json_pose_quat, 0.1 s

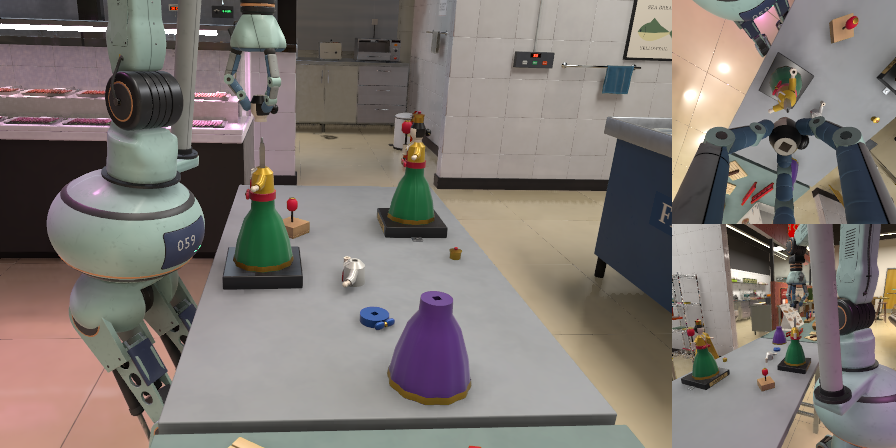R 282 -70 338, 1 -1 -100, 88 47 1, 29, tips 0 -21 146, 20 11 146, -19 12 146. Base. Camera 774 -981 476, -33 88 -33, 93 36 3
{"arm": {"position": [0.282, -0.070, 0.338], "rotation": [0.008, 0.516, 0.856, -0.001], "gripper": 0.029, "thumb": [0.000, -0.021, 0.146], "index": [0.020, 0.011, 0.146], "middle": [-0.019, 0.012, 0.146]}, "base": [0.000, 0.000, 0.000]}

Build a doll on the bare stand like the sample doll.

{"arm": {"position": [0.282, -0.068, 0.334], "rotation": [0.006, 0.518, 0.855, -0.002], "gripper": 0.014, "thumb": [0.000, -0.007, 0.140], "index": [0.003, 0.000, 0.137], "middle": [-0.002, 0.001, 0.137]}}
